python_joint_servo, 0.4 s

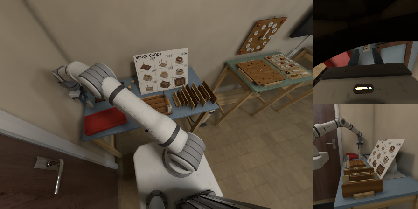R joints -43 60 56 0 64 -40, 580 489 103, -1 0 -100, 99 -13 -1, 40. Torso joints 538. Base. Camera -7 132 738, 54 -15 -83, -26 -97 0
arm.servo_j([-0.754, 1.047, 0.978, 0.006, 1.120, -0.693])
arm.gripper.move(0.040)
torso.move(0.538)
base.move(0.000, 0.000, 0.000)

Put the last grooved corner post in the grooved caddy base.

arm.servo_j([-0.753, 1.051, 0.981, 0.007, 1.111, -0.694])
